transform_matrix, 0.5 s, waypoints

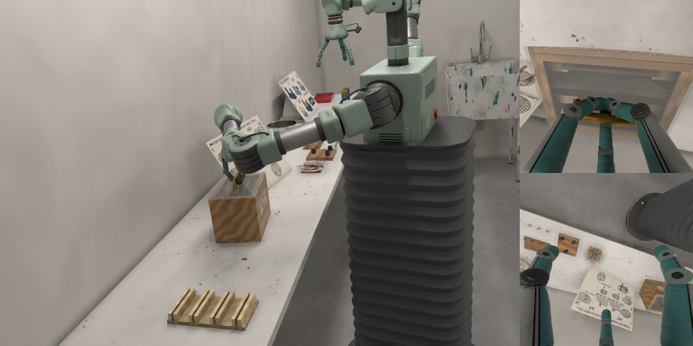R 368 -428 489, 0 0 -100, 0 100 0, 142, tips 0 -82 147, 71 41 147, -71 41 147. L 545 165 186, 5 -9 -99, -79 61 -9, 0, tips 0 4 145, 5 -4 146, -5 -4 146. Base. Camera -354 1520 786, 48 -81 -34, -87 -47 -13
right matrix: -1.000 -0.001 0.001 0.368 -0.001 1.000 0.002 -0.428 -0.001 0.002 -1.000 0.489; gripper: 0.142; thumb: 0.000 -0.082 0.147; index: 0.071 0.041 0.147; middle: -0.071 0.041 0.147
left matrix: -0.615 -0.787 0.046 0.545 -0.787 0.610 -0.091 0.165 0.044 -0.092 -0.995 0.186; gripper: 0.000; thumb: 0.000 0.004 0.145; index: 0.005 -0.004 0.146; middle: -0.005 -0.004 0.146
base: 0.000 0.000 0.000

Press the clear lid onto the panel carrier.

right matrix: -1.000 -0.001 -0.001 0.371 -0.001 1.000 0.000 -0.427 0.001 0.000 -1.000 0.488
left matrix: -0.615 -0.788 0.031 0.545 -0.787 0.611 -0.089 0.165 0.051 -0.079 -0.996 0.180; gripper: 0.026; thumb: 0.000 -0.017 0.131; index: -0.020 0.011 0.125; middle: 0.021 0.012 0.124
